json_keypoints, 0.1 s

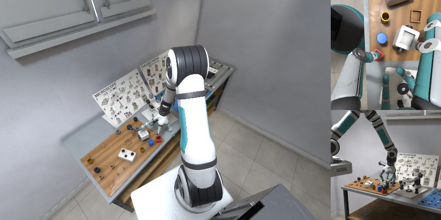R 492 -52 114, 1 30 -95, 86 -49 -15, 55, tips 0 -36 146, 113 -37 129, 21 29 147, -21 29 147, -111 -36 131. Base. Camera 11 149 904, 58 -31 -75, -48 -88 0
{"arm": {"points": [491.4, -88.6, 228.7, 459.9, -33.7, 120.0, 524.8, -70.5, 108.8], "thumb": [0.0, -35.9, 146.5], "index": [112.7, -36.8, 129.2], "middle": [20.8, 28.9, 146.7], "ring": [-21.0, 28.8, 146.6], "little": [-110.9, -36.0, 131.0]}, "base": [0.0, 0.0, 0.000]}

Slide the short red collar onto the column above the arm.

{"arm": {"points": [483.4, -86.8, 213.1, 442.3, -34.9, 106.0, 512.5, -61.0, 93.4], "thumb": [0.0, -36.0, 146.5], "index": [112.4, -36.8, 129.5], "middle": [20.9, 28.8, 146.7], "ring": [-21.1, 28.7, 146.6], "little": [-113.1, -36.7, 128.8]}, "base": [0.2, 0.0, 0.000]}
